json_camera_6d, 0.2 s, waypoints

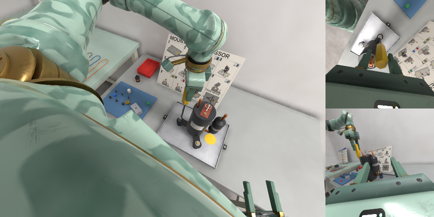R 289 233 385, -3 -96 28, 100 -3 1, 60. L 95 -59 466, 0 51 86, 9 -85 51, 45. Base. Head 44 59. Camera 665, 0 -51 -86
{"right": {"position": [0.289, 0.233, 0.385], "rotation": [0.000, -0.281, -0.960, 1.000, -0.025, 0.007], "gripper": 0.060}, "left": {"position": [0.095, -0.059, 0.466], "rotation": [-0.996, -0.082, 0.047, 0.094, -0.854, 0.512], "gripper": 0.045}, "base": [0.000, 0.000, 0.000], "head": [0.768, 1.030]}

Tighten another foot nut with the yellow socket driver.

{"right": {"position": [0.289, 0.233, 0.385], "rotation": [-0.003, -0.283, -0.959, 0.999, -0.037, 0.008], "gripper": 0.059}, "left": {"position": [0.095, -0.060, 0.466], "rotation": [-0.927, 0.322, -0.195, -0.376, -0.794, 0.477], "gripper": 0.045}, "base": [0.000, 0.000, 0.000], "head": [0.766, 1.029]}
